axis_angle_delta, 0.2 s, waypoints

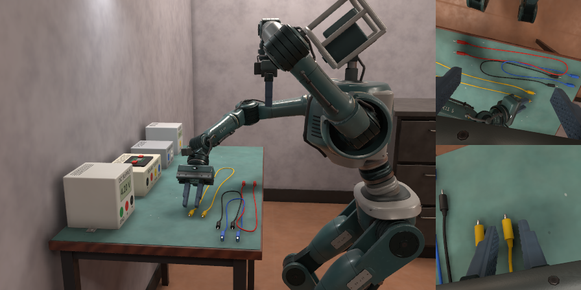R 508 180 813, 5 71 -70, 100 -8 -1, 25. L 282 62 1112, 0 0 -100, 0 100 0, 110. Base. Camera 288 1343 1280, 11 -96 -24, -99 -12 -1

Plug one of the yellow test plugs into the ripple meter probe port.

right position: -0.1 0.8 -1.6; rotation: 0.63 -0.46 0.63 0.7
left position: 0.0 0.0 0.0
base: 0.0 0.0 0.0
